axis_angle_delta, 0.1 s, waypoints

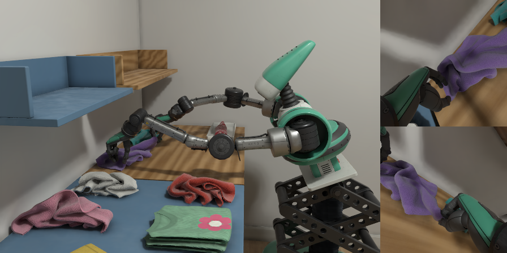R 742 -74 62, 20 -2 -98, 97 -15 21, 0, tips 13 38 125, 24 48 125, 6 49 125, -10 43 56, -22 42 51. L 830 178 42, 4 -1 -100, -94 32 -4, 27, tips 15 -27 124, 23 -68 125, 6 -70 124, -10 -40 65, -21 -39 59. Base. Camera 339 1505 511, 15 -96 -23, -99 -15 0

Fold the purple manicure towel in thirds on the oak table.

right position: 0.1 0.1 -0.1; rotation: -0.31 0.04 -0.95 0.5; thumb: 0.7 3.7 -1.9; index: -0.7 -1.8 -0.9; middle: -0.1 -1.7 -1.0; ring: 0.0 0.0 0.0; little: 0.1 -0.1 0.1
left position: 0.9 0.2 -1.1; rotation: 0.22 0.31 -0.92 0.7; gripper: 3.2; thumb: 0.0 0.4 0.0; index: 0.0 -0.2 0.0; middle: 0.0 -0.1 0.0; ring: 0.0 0.1 0.1; little: 0.0 0.1 0.1
base: 0.0 0.0 0.0
